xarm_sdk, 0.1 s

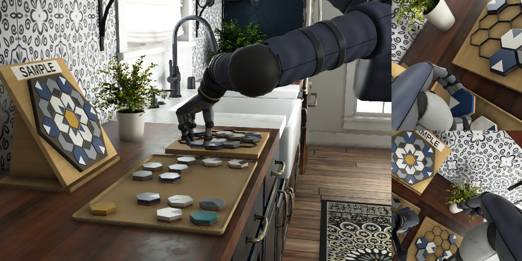R 440 35 1329, 0 0 -100, 100 0 0, 96, tips 15 -12 123, 21 106 124, 4 106 125, -13 107 122, -28 104 102. L 513 93 974, -1 0 -100, -87 49 1, 41, tips 15 -18 124, 24 -74 125, 7 -74 125, -10 -42 56, -22 -42 51. Camera 149 1341 1283, 28 -94 -21, -96 -28 0
right.set_servo_cartesian([439.7, 34.9, 1328.7, -180.0, 0.0, 90.0])
right.set_gripper_position(850)
right.move_thumb(14.9, -12.0, 123.1)
right.move_index(21.1, 105.6, 124.2)
right.move_middle(3.9, 106.3, 125.3)
right.move_ring(-12.5, 106.7, 121.6)
right.move_little(-28.1, 104.4, 102.2)
left.set_servo_cartesian([512.9, 92.8, 974.5, 179.7, -0.1, -119.7])
left.set_gripper_position(365)
left.move_thumb(15.1, -17.9, 124.2)
left.move_index(24.0, -74.4, 125.4)
left.move_middle(6.6, -74.0, 125.4)
left.move_ring(-10.1, -42.1, 56.3)
left.move_little(-21.7, -41.8, 51.1)

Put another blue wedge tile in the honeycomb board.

right.set_servo_cartesian([439.4, 34.9, 1328.9, -180.0, 0.0, 90.0])
left.set_servo_cartesian([535.9, 43.1, 974.7, 180.0, 0.1, -119.2])
left.set_gripper_position(235)
left.move_thumb(16.2, -30.2, 122.4)
left.move_index(22.8, -68.2, 124.6)
left.move_middle(6.3, -66.8, 123.5)
left.move_ring(-10.4, -41.8, 56.5)
left.move_little(-21.0, -40.9, 51.7)
